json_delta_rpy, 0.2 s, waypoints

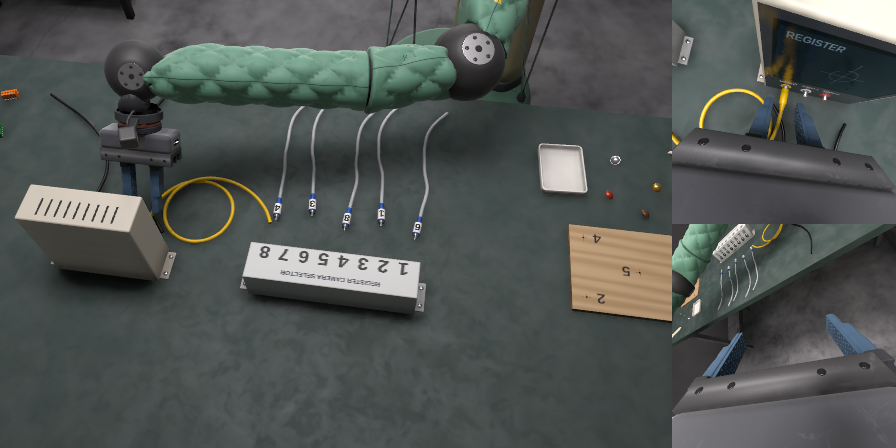R 595 -56 212, 38 69 -61, 71 -64 -29, 110. L 1032 429 65, 37 44 -82, 77 -64 0, 30. Camera 1038 1067 901, -25 -45 -86, -85 52 -3

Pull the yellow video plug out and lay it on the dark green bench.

{"right": {"position": {"x": 0.3, "y": 0.1, "z": -0.2}, "rotation": {"roll": 0.0, "pitch": -0.1, "yaw": 0.0}}, "left": {"position": {"x": 10.1, "y": 12.0, "z": -19.1}, "rotation": {"roll": 0.3, "pitch": -0.4, "yaw": 0.0}, "grip": 0.24}}
